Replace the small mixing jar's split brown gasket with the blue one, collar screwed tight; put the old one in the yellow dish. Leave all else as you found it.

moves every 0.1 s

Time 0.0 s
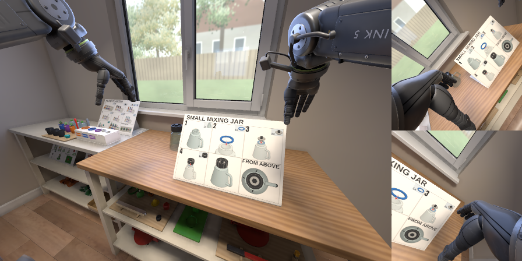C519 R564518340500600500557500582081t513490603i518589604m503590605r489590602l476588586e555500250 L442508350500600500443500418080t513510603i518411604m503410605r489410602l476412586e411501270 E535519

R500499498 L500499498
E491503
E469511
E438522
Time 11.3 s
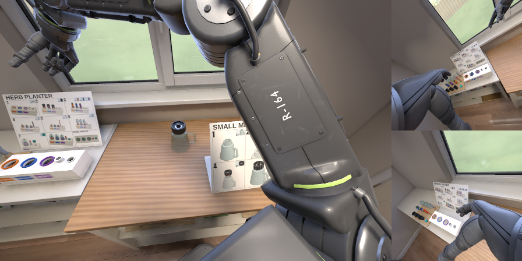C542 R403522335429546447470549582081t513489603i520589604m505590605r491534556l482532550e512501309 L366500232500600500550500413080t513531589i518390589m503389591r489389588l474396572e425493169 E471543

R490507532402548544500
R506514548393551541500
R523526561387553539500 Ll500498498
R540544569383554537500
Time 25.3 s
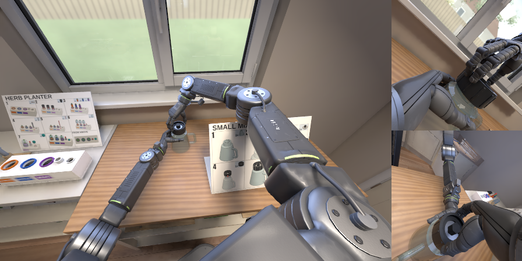C542 R478603377499600500422499437066t513501605i520579605m505579605r491536547l482535542e543551338 L477618377588507548548500412080t513510603i518418605m504416606r490414602l477412585e437605263 E471542

hold
R499500498
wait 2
R499499498t500525499i499488501m500490500
R499498498500500499500t500509501i500496501m500496500e495496499
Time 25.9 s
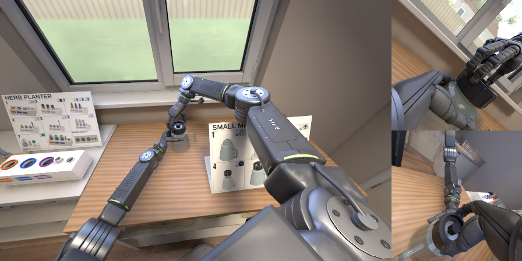C542 R478602377499600500423500436066t513500605i520579605m505579605r491536547l482535542e542551338 L477617377588507548548500412080t513510603i518418605m504416606r490414602l477412585e436604263 E471543

Rt500499500i500501500m500501500e495497500 Lt497469501r500509502
R499498498500503500500t500499500i500501500m500501500
R499499498500520500500t500499500i500502500m500502500
R500499498500540500500t500499500i500502500m500502500e542488497
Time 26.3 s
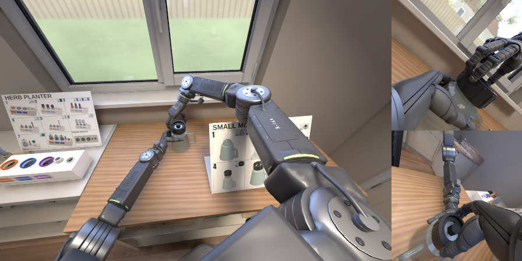C542 R478602377500600500420500440071t513497605i521580606m505580605r491536547l482535542e544550338 L477617376588507547548500412080t513510603i518418605m504416606r490414603l477412585e436604263 E471543

R500499498500556500500t500496500i500506500m500506500r500500501l500500501
R501498498500563501500t500493499i500507499m500509500r500500503l500499503
R500498497500566501500i499506499m500507500r501497504l501497503e536467490
R499497497501565502500r500499505l500499503
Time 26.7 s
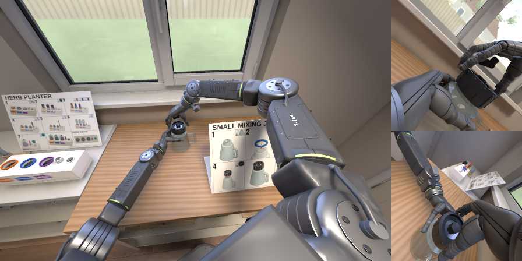C542 R478602377502600500400502501081t513491604i520588605m505589606r491535550l482534545e559543336 L477617377588507547548500412080t513510603i518418605m504416606r490414603l477412585e436604263 E471543

R499497497501562502500l501498503
R499497497501557503500r500500503e492457491
R500498497501556502500r500499502l501499502e490478496
R499498498501559501500r500500502e491504503
